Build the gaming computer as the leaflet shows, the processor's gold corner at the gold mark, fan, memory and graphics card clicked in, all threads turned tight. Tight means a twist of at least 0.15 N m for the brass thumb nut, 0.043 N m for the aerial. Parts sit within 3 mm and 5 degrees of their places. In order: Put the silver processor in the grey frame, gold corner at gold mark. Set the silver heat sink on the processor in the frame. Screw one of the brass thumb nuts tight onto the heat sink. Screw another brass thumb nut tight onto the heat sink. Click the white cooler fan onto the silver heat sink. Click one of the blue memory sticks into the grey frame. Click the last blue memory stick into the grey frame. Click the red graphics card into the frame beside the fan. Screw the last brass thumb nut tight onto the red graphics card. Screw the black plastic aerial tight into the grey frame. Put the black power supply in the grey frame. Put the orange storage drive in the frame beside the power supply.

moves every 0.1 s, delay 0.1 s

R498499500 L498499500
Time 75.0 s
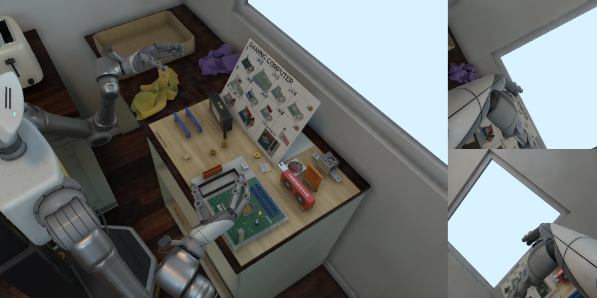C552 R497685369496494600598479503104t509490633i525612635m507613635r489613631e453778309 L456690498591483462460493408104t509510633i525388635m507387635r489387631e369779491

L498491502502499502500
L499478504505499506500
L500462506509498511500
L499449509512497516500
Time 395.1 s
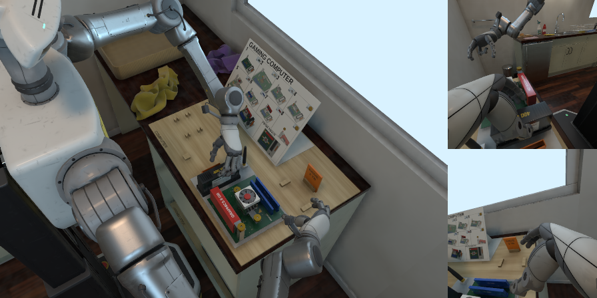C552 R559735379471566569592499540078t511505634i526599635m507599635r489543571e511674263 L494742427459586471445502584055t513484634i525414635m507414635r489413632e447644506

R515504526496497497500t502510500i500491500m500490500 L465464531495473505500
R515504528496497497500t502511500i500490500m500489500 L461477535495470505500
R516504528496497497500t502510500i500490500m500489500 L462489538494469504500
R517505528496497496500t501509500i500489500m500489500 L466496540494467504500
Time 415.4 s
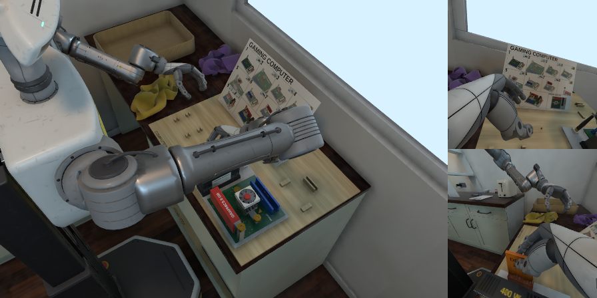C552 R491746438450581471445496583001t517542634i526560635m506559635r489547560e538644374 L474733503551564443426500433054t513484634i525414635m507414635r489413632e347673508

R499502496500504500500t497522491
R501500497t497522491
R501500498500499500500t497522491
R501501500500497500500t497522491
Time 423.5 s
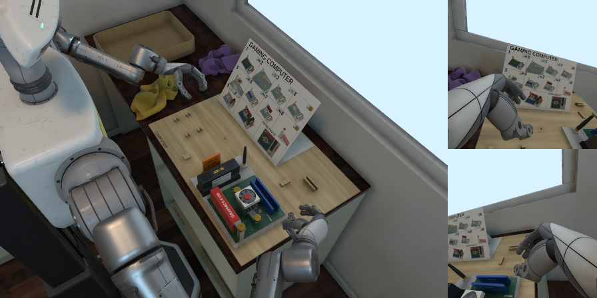C552 R555734374470564571592501538021t516532634i526569635m507569635r489543571e503675257 L475733502551564443426500433054t513484634i525414635m507414635r489413632e347673508

hold
hold
hold
hold
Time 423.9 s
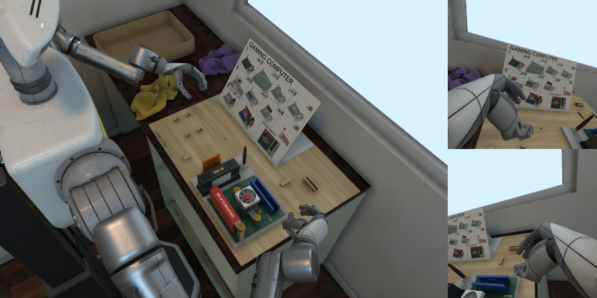C552 R555734374470564571592501538021t516532634i526569635m507569635r489543571e503675257 L475733502551564443426500433054t513484634i525414635m507414635r489413632e347673508

done
